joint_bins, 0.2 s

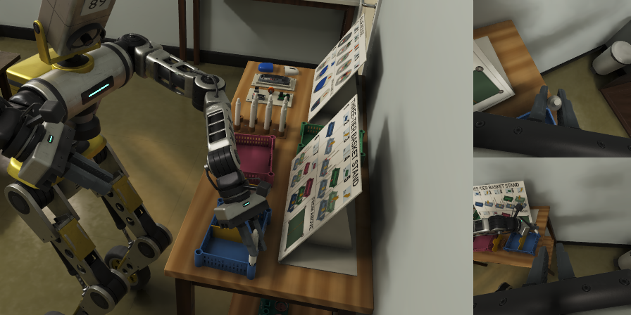R joints 4 115 20 93 -43 64 -23, 456 -367 406, 63 43 -64, 56 -83 0, 15. L joints 86 -8 -89 49 -118 59 42, 633 -115 110, 56 -23 -79, -38 -93 0, 16. Torso joints 325. Base. Camera 909 -804 920, -35 72 -60, 88 47 4

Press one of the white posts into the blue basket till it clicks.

128 128 128 128 128 128 128 34 126 128 127 127 127 126 128 0 128 128 128 128
